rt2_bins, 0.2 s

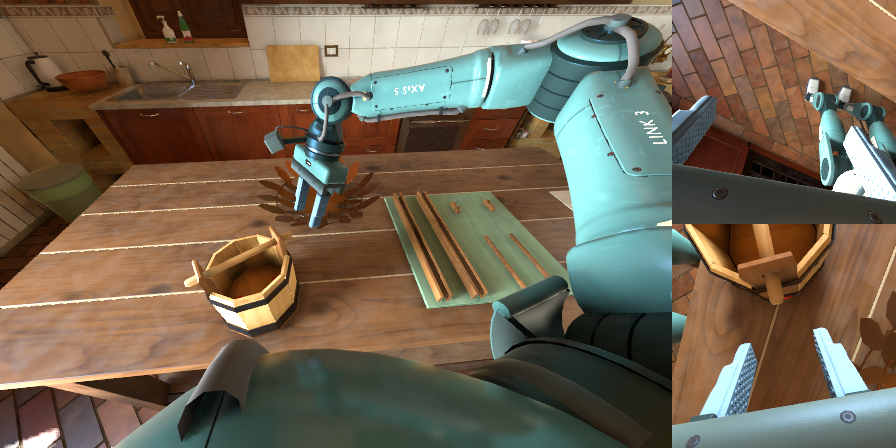R 445 -98 203, -8 32 -94, 97 25 0, 50. L 341 430 379, 0 1 -100, 1 -100 -1, 110. Base. Head -21 45. Camera 105 -29 509, 66 -26 -70, -36 -93 0

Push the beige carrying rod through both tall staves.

0 131 114 148 128 128 128 138 128 128 128 128 128 128 0 128 128 128 128 128
